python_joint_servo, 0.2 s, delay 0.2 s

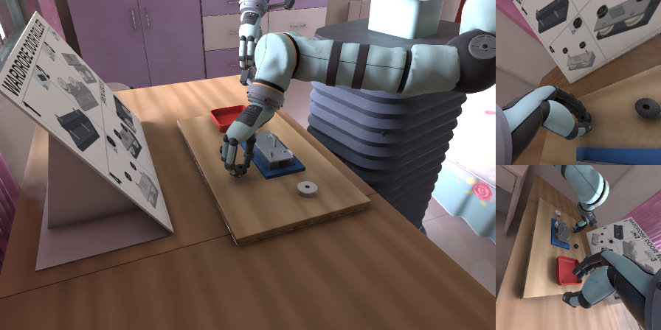R joints 79 64 -98 135 43 -60 92, 375 -113 129, 0 -1 -100, 79 61 0, 33, tips 12 16 104, 20 62 105, 6 62 105. L joints 46 26 -48 85 40 -96 101, 559 129 41, 0 1 -100, -95 -31 0, 16, tips 13 -25 104, 20 -54 105, 6 -53 105. Torso joints 254. Base. Camera 838 569 392, -46 -69 -55, -83 56 0
right.servo_j([1.374, 1.113, -1.710, 2.356, 0.748, -1.052, 1.607])
right.gripper.move(0.033)
right.move_thumb(0.012, 0.016, 0.104)
right.move_index(0.020, 0.062, 0.105)
right.move_middle(0.006, 0.062, 0.105)
left.servo_j([0.800, 0.458, -0.838, 1.478, 0.691, -1.667, 1.759])
left.gripper.move(0.016)
left.move_thumb(0.013, -0.025, 0.104)
left.move_index(0.020, -0.054, 0.105)
left.move_middle(0.006, -0.053, 0.105)
torso.move(0.254)
base.move(0.000, 0.000, 0.000)

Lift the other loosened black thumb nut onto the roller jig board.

right.move_thumb(0.012, 0.017, 0.104)
right.move_index(0.020, 0.063, 0.105)
left.servo_j([0.792, 0.458, -0.852, 1.459, 0.669, -1.618, 1.747])
left.gripper.move(0.002)
left.move_thumb(0.014, -0.038, 0.100)
left.move_index(0.019, -0.047, 0.103)
left.move_middle(0.005, -0.047, 0.102)
